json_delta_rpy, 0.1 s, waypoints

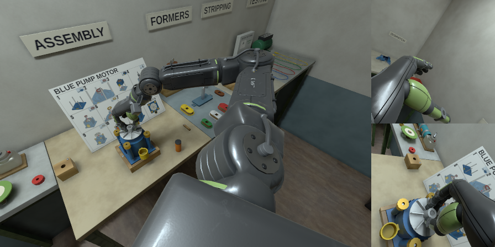R 423 -357 988, 3 3 -100, 94 35 4, 12, tips 14 28 124, 23 53 125, 6 56 123, -11 43 56, -22 41 51. L 429 338 1412, 95 -26 -16, -30 -91 -29, 96, tips 15 12 123, 21 -106 124, 4 -106 125, -13 -107 122, -28 -104 102. Base. Head -65 45. Camera 52 -71 1430, 30 -64 -71, -91 -43 0

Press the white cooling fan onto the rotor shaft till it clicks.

{"right": {"position": {"x": -2.6, "y": -2.4, "z": -3.1}, "rotation": {"roll": -0.1, "pitch": 1.2, "yaw": -0.2}, "grip": 0.00, "thumb": {"thumb_x": 3.3, "thumb_y": 20.4, "thumb_z": -6.2}, "index": {"index_x": -2.3, "index_y": -9.6, "index_z": -3.8}, "middle": {"middle_x": 0.1, "middle_y": -6.9, "middle_z": -2.6}, "ring": {"ring_x": -0.2, "ring_y": 0.3, "ring_z": -0.4}, "little": {"little_x": 0.8, "little_y": -0.8, "little_z": 0.5}}, "left": {"position": {"x": 2.1, "y": -1.9, "z": 0.1}, "rotation": {"roll": 0.1, "pitch": 0.1, "yaw": 0.0}}, "head": {"pan": 0.5, "tilt": 0.0}}
